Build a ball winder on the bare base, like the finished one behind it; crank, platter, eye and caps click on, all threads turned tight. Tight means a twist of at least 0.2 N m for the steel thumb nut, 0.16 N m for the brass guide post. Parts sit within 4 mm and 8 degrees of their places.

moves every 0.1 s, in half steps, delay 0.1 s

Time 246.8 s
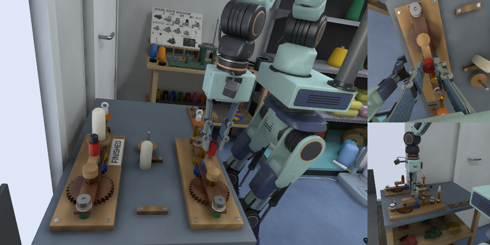C527 R532578379500600501401500486023e571444424

R500510500
R500510500
R500510500e502504492
R500510500
R500510500
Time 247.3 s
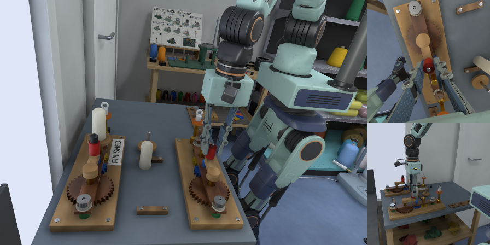C527 R532581379500600501401500486023e570445423

hold
hold
R500500500
hold
hold
hold
R500500500500500500511
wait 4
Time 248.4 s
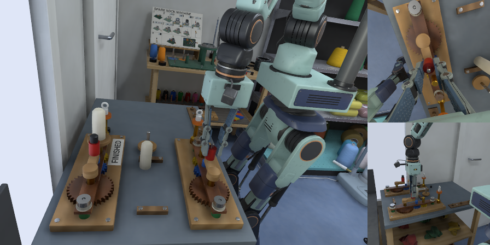C527 R532582379500600501401500486027e570445422

hold
hold
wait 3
R500472500
R495446504500502500500
R473442519500512500500
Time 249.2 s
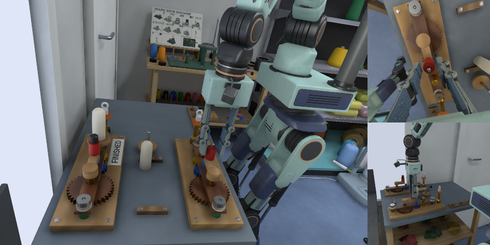C527 R532578379500600500401500486034e572443425

R447454537501524498500
R430476545501532498500
R420492551500536500500
R422502552500534500500
R419502553500536500500
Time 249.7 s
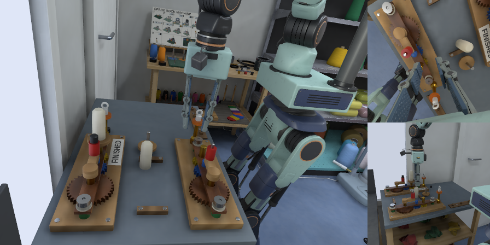C527 R516569390501600500401501512034e566442431

R419502553500536500500
R421502554502536501500
R422504552501534503500
R420506551499534502500
R422508552500536500500
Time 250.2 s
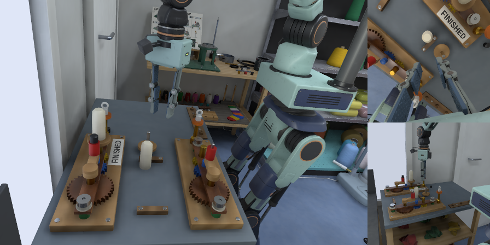C527 R494570404501600500410501544034e556448434

R421510554502536501500e461534501
R419514553501536503500e458538501
R422520552499536502500e454542508
R422528552500536500500
R423534550499534502500
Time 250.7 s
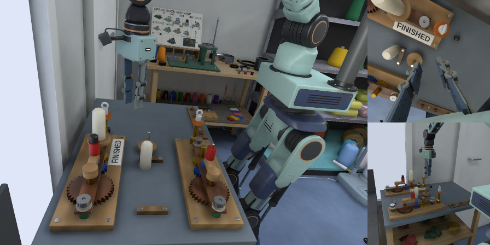C527 R472574419501600500431501573034e542460436

R427548548501532503500
R433562545501530503500
R454576529499520502500
R471584518499512502500
R487572506
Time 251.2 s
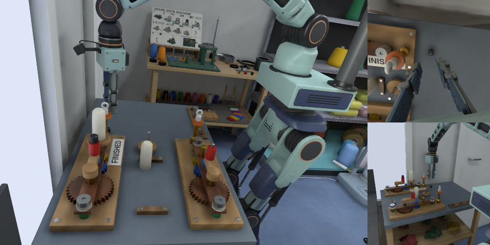C527 R455591430502600500452501588034e529479439

R497554501
R501528498
hold
hold
hold
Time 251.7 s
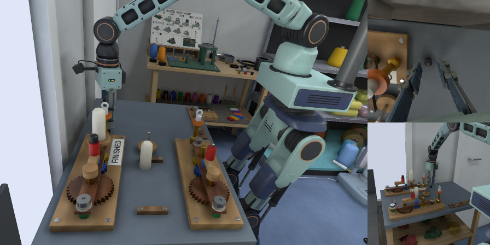C527 R454601430501600500453500588034e528484439

hold
R500512500
R500526500500502500500
R500528500
R500522500
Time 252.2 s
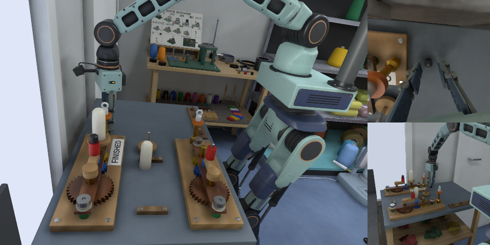C527 R454604430501600500453500589034e527486439

R500510500
R500504500
R500500500500500500474
hold
hold
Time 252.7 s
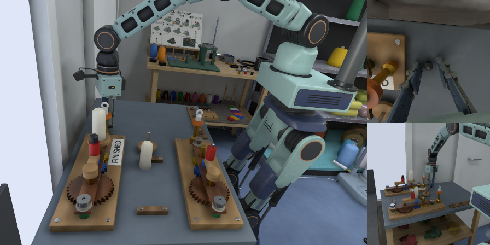C527 R454606430501600500454500589029e527487439

hold
hold
hold
hold
hold
R503472499
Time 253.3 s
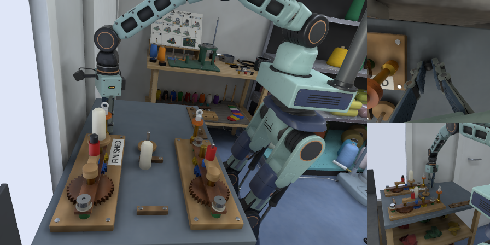C527 R454606430501600500454500589017e527487439

R504442498
R514416492
R528410484
R545414470e547426478
R557424461
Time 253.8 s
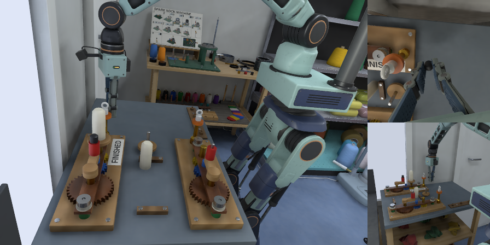C527 R460586427500600500454500589017e535470437

R568438454
R576450451
R581464447
R583472444
R584478442
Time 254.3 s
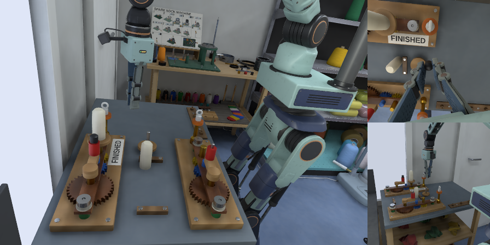C527 R481573413500600500454500589017e552453431

R585482445
R585488445
R586492443
R586496443
R587498441e554482478
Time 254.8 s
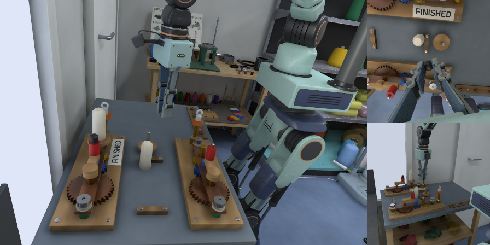C527 R505570397500600501454500589017e567445426

R588498442
R586500443
R581500447
R577502450
R557508461
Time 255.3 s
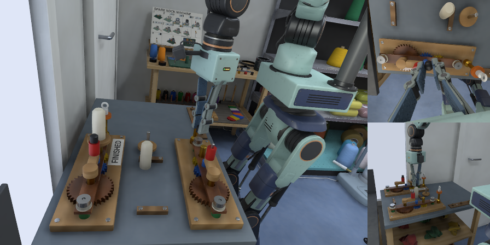C527 R528569382500600501454499589017e580441422

R535514474
R515510490
hold
hold
R500500500
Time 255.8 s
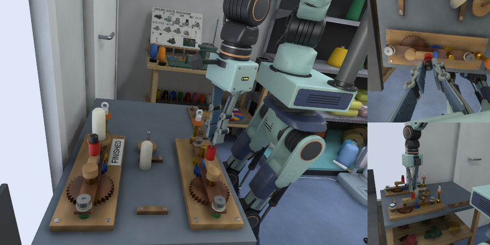C527 R532571379501600501454500589017e582442420

hold
R500502500
R500506500
R498508499
R500510500
R500510500
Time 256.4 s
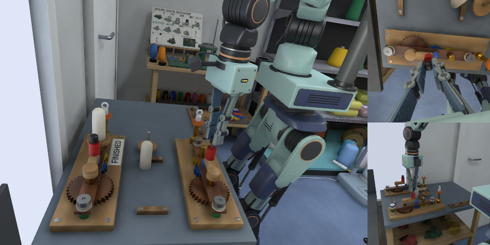C527 R532573379501600501454500589017e581443419

R500512500
R500512500
R500510500
hold
hold
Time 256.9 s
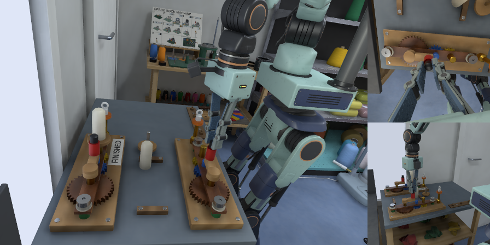C527 R532575379501600501454500589017e580444418

R500506500
R500510500
R500514500
R500518500
hold
hold
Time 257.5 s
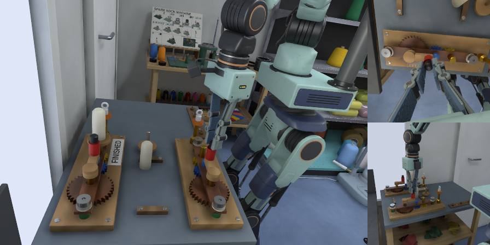C527 R532576379500600500454500589017e580444418

R500508500
R500502500
R500494500
R500488500
R500488500
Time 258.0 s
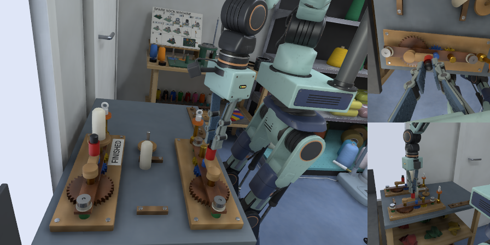C527 R532575379501600501454500589017e580443418

hold
hold
R500496500
R500494500
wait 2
R500504500
R500510500498500499511
R502510501
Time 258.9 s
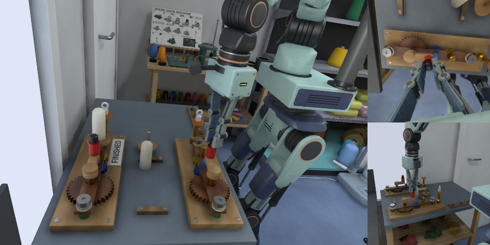C527 R532575379501600501454500589017e580444418

hold
hold
hold
hold
R497472501
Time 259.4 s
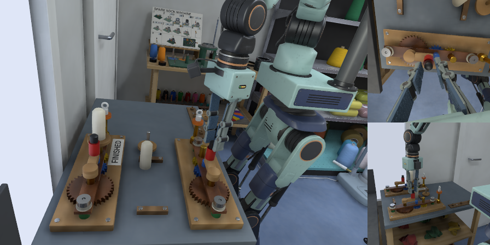C527 R532576379501600500454500589028e580444418

R489448507502502501500
R462458531502508501500
R432482551500516500497
R412496561500520500497e465508510
R414502562500520500500e460514505
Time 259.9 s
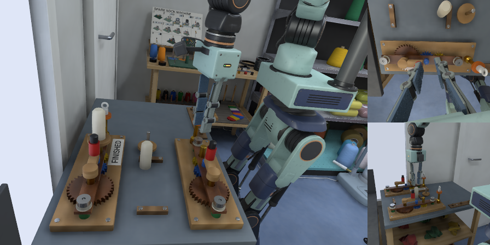C527 R519568388500600500463500593025e577441424

R417508561500520500500e455518506
R414514562500520500500
R418526559500518500500
R424538556501518503500
R438556545501514503500
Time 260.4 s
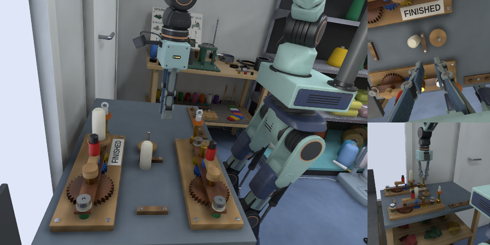C527 R497573405501600500480500598025e562449425

R453568533500510500500
R473564519500506500500
R489548507
R500524500
R500508500
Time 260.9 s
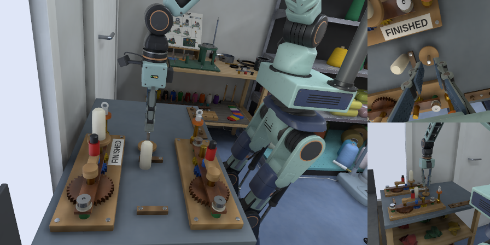C527 R490587410501600501485500599025e552458424

hold
hold
R500516500
R502536501
R500548500
R500550500
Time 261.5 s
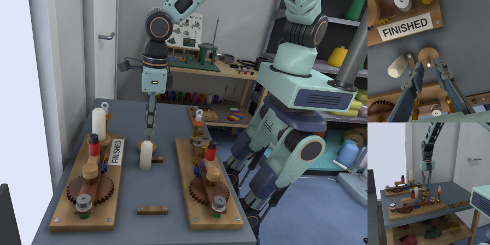C527 R490593410501600501485499599025e550462423

R500542500499502502500
R500532500
R500518500
hold
hold
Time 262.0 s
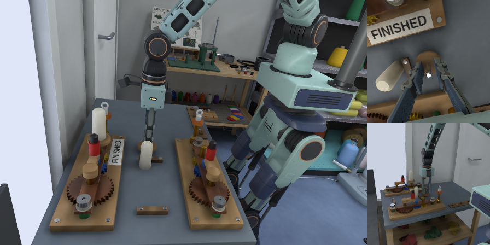C527 R490601410500600500486500599025e547466422

R500498500500500500475
hold
hold
hold
hold
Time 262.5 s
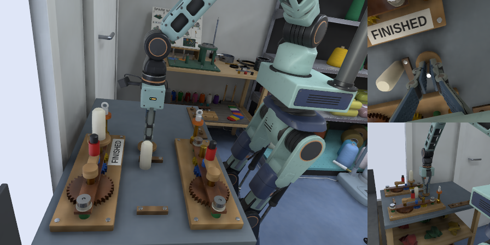C527 R490601410500600500486500599009e547466422

hold
hold
hold
R503472499
R506440497
R523418492
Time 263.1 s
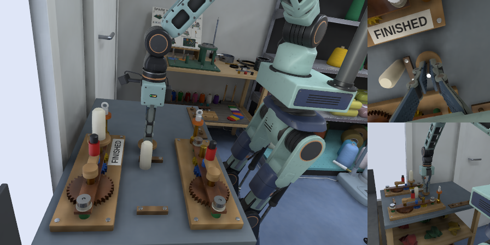C527 R491595409500600500486500599008e550461423

R543418485e559440501
R566430478e568442497
R583450471e571450497
R592470467
R596482465
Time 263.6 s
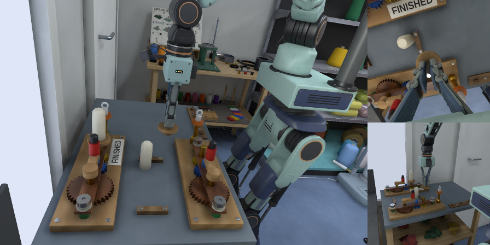C527 R509578403500600500486500599008e568446423

R596492465
R590500468
R567508476
R541514484
R518510492
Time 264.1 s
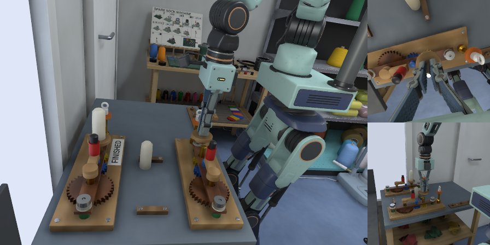C527 R529579396500600501486499599008e579442422

hold
R500500500
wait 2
R502502501
R503506499
R501508498
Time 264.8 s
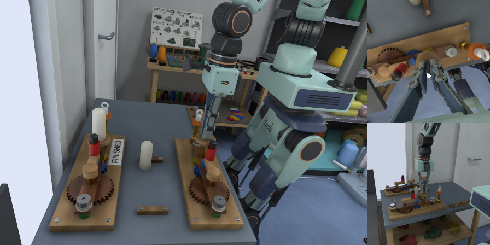C527 R530580396500600500486500599008e579442421

R500508500
R500508500
R502508501
R500508500
R500508500
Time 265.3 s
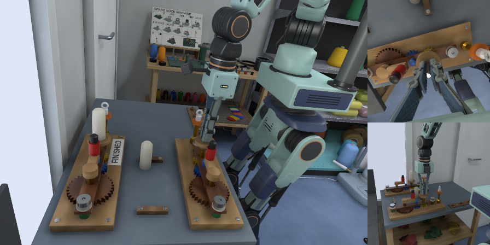C527 R530582395500600501486500599009e578443420

R501508498
R500508500
hold
hold
hold
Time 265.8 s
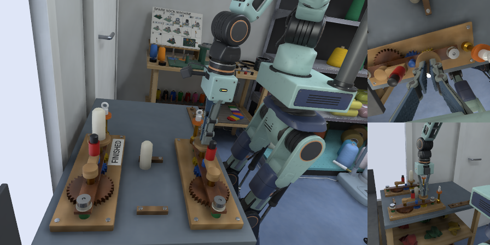C527 R530584395500600500486500599008e577444420

R500504500
R500510500
R502514501
R502516501
R502518501
hold
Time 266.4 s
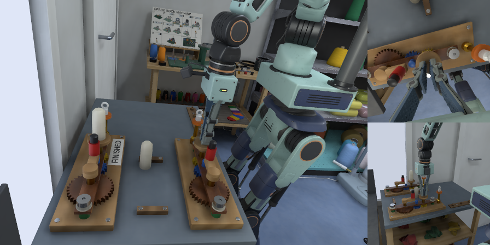C527 R530584395500600500486500599009e577444419

hold
hold
R502516501
R502518501
hold
R503518499
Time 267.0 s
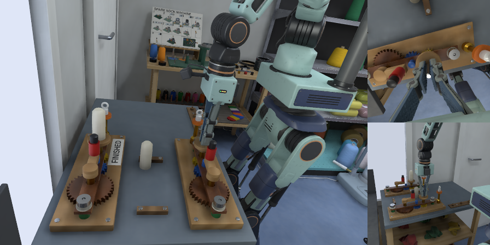C527 R530585395500600500486500599008e577444419

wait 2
R503510499
R503502499
R503492499
R502486501
R502488501
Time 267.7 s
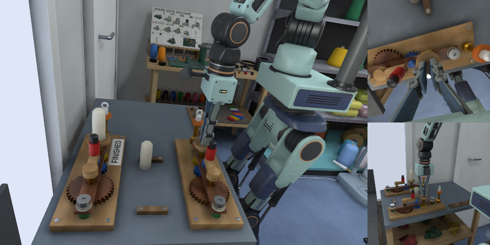C527 R530584395500600501486499599009e578444420

hold
hold
R501504498
R501510498498500499511
R500510500
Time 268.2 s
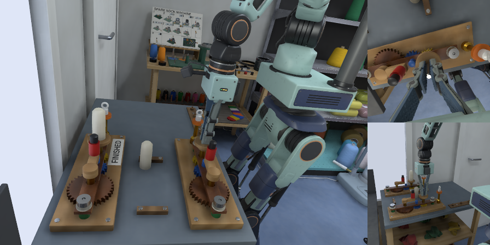C527 R530584395500600500486500599011e577444420

hold
hold
hold
hold
R499478502
R497450501
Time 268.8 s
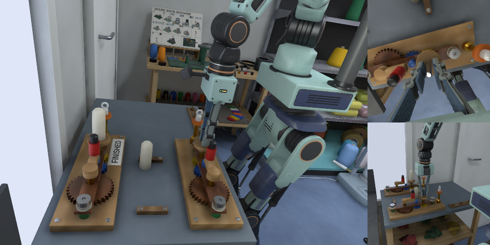C527 R530583395501600500486500599020e578443421

R482430499
R461430496503500499510e514484515
R435450493e489504499
R418478490500500500523e464522486
R405496489500500500500
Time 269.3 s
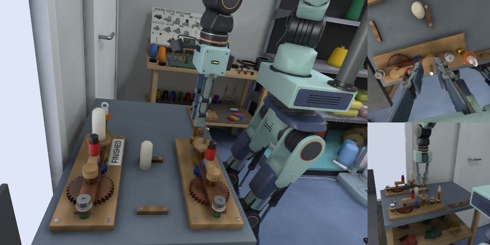C527 R517568394501600500486500599040e577441423

R405506489500500500506
R409518490
R414530490
R435550493
R459564495
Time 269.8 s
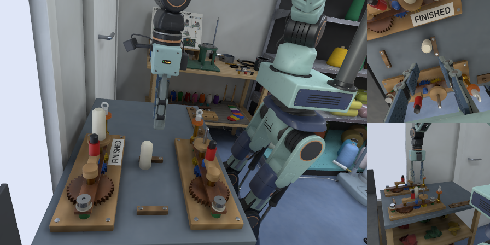C527 R494575391501600501486500599046e561456418

R481560496
R495544497
R500522500
R500508500
hold
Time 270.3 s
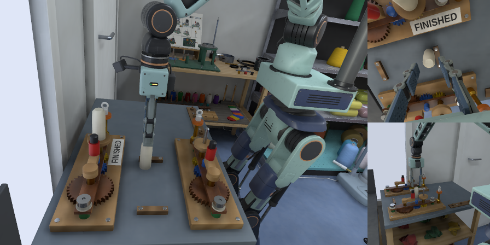C527 R491585391501600500486500599046e556462416

hold
R502514501
R502528501
R500538500
R498540499
R499534502
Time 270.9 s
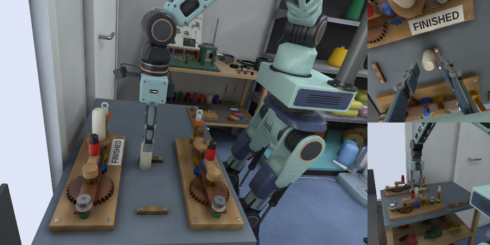C527 R491591391501600500486500599046e554466415

R500524500
R500512500
R500504500
hold
R500500500500500500473
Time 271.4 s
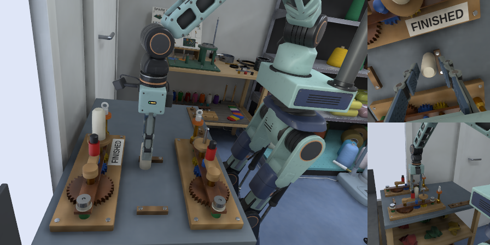C527 R491596391501600500486500599046e553468414

hold
hold
hold
hold
hold
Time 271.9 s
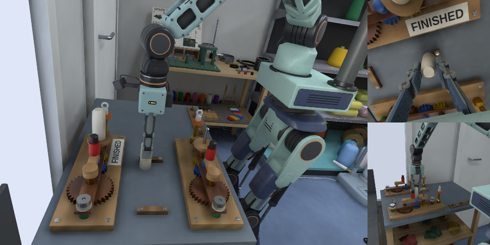C527 R491596391501600500486500599031e553468414

hold
hold
R500472500
R502442501
R509416500e533454510
R515404502
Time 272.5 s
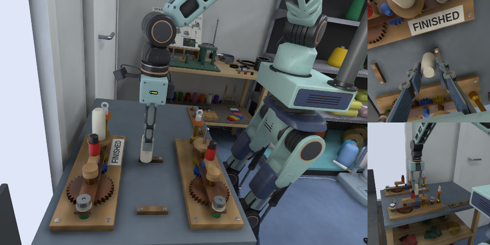C527 R492585391500600500486500599031e557461416

R526402503
R538410506
R556420507
R574434508
R586454510
